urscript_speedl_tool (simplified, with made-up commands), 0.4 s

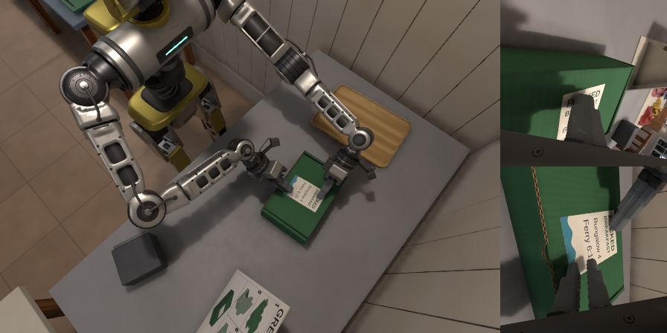R 113 830 266, 68 65 -34, 58 -76 -28, 10. L 220 832 247, -43 70 -57, -42 -71 -56, 0. Base. Camera 926, 0 92 38, 100 0 0

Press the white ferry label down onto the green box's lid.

right: speedl(in_tool([0.075, 0.099, 0.067, 0.00, 0.00, 0.00]), a=5)
right: rq_move(230)
left: speedl(in_tool([0.000, 0.000, 0.000, 0.00, 0.00, 0.00]), a=5)
left: rq_move(255)
set_base([0.000, 0.000, 0.000])
